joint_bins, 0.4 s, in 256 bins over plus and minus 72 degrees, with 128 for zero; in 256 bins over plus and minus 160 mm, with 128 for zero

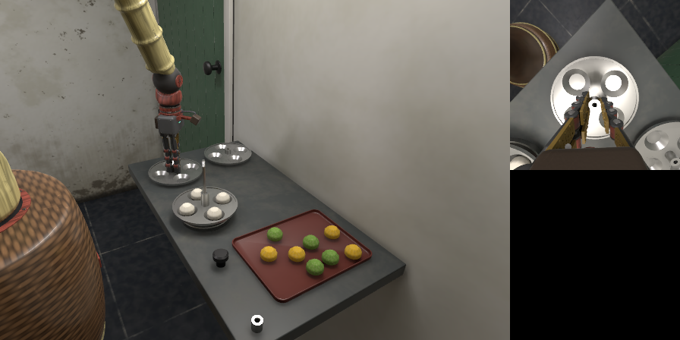R joints -27 31 35 85 0 29 -103, 545 266 796, 0 0 -100, 76 65 0, 20. Torso joints 244. Base. Camera 87 -620 1323, 59 64 -49, 75 -66 4

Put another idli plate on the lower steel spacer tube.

128 125 127 130 128 130 128 24 128 128 128 128
